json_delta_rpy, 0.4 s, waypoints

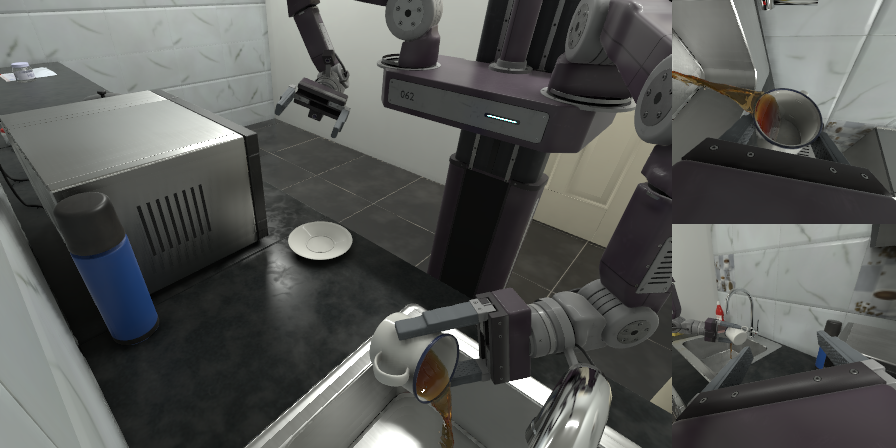R 344 -222 1087, 83 56 -7, 55 -77 32, 110. L 545 202 928, 76 -61 -21, 5 -27 96, 81. Camera 821 336 1329, -59 -58 -56, -71 70 1

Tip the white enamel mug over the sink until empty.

{"right": {"position": {"x": -0.1, "y": -0.2, "z": 0.0}, "rotation": {"roll": 0.0, "pitch": -0.1, "yaw": 0.0}}, "left": {"position": {"x": 4.0, "y": 10.9, "z": 5.8}, "rotation": {"roll": -16.7, "pitch": 1.6, "yaw": 4.7}, "grip": 0.64}}
